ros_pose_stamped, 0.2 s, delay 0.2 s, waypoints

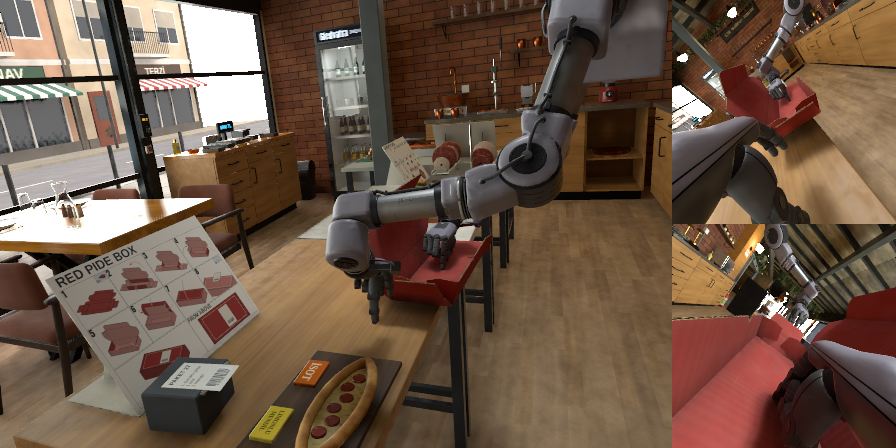R 412 -10 812, 2 45 -89, 3 89 45, 0, tips 21 44 80, 21 50 125, 5 43 74, -11 40 66, -27 37 59. L 396 421 895, 5 -15 -99, -19 97 -16, 81, tips 15 -1 124, 25 -97 126, 5 -97 125, -11 -40 66, -27 -37 59. Base. Camera -37 1245 1339, 51 -81 -27, -86 -50 -11
right_pose: {position: {x: 0.4124, y: -0.0102, z: 0.8120}, orientation: {x: 0.018, y: 0.972, z: 0.233, w: 0.006}}
right_gripper: {position: 0.0000}
right_thumb: {thumb_x: 0.0212, thumb_y: 0.0437, thumb_z: 0.0804}
right_index: {index_x: 0.0207, index_y: 0.0501, index_z: 0.1254}
right_middle: {middle_x: 0.0050, middle_y: 0.0434, middle_z: 0.0742}
right_ring: {ring_x: -0.0113, ring_y: 0.0398, ring_z: 0.0663}
right_little: {little_x: -0.0270, little_y: 0.0373, little_z: 0.0595}
left_pose: {position: {x: 0.3960, y: 0.4205, z: 0.8946}, orientation: {x: -0.098, y: 0.992, z: -0.077, w: 0.019}}
left_gripper: {position: 0.0809}
left_thumb: {thumb_x: 0.0151, thumb_y: -0.0006, thumb_z: 0.1242}
left_index: {index_x: 0.0250, index_y: -0.0966, index_z: 0.1257}
left_middle: {middle_x: 0.0050, middle_y: -0.0965, middle_z: 0.1253}
left_ring: {ring_x: -0.0113, ring_y: -0.0397, ring_z: 0.0659}
left_little: {little_x: -0.0269, little_y: -0.0371, little_z: 0.0594}
base: {forward: 0.0000, left: 0.0000, turn_left: 0.000}

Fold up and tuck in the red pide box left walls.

right_pose: {position: {x: 0.4047, y: -0.0100, z: 0.7984}, orientation: {x: 0.019, y: 0.974, z: 0.225, w: 0.006}}
right_thumb: {thumb_x: 0.0213, thumb_y: 0.0439, thumb_z: 0.0799}
right_index: {index_x: 0.0206, index_y: 0.0506, index_z: 0.1253}
right_middle: {middle_x: 0.0050, middle_y: 0.0438, middle_z: 0.0743}
right_ring: {ring_x: -0.0111, ring_y: 0.0399, ring_z: 0.0665}
right_little: {little_x: -0.0269, little_y: 0.0373, little_z: 0.0594}
left_pose: {position: {x: 0.3874, y: 0.4110, z: 0.8944}, orientation: {x: -0.087, y: 0.989, z: -0.120, w: 0.031}}
left_gripper: {position: 0.0626}
left_thumb: {thumb_x: 0.0151, thumb_y: -0.0115, thumb_z: 0.1242}
left_index: {index_x: 0.0240, index_y: -0.0866, index_z: 0.1257}
left_middle: {middle_x: 0.0050, middle_y: -0.0856, middle_z: 0.1253}
left_ring: {ring_x: -0.0112, ring_y: -0.0397, ring_z: 0.0657}
left_little: {little_x: -0.0268, little_y: -0.0371, little_z: 0.0591}
base: {forward: 0.0000, left: -0.0002, turn_left: 0.000}
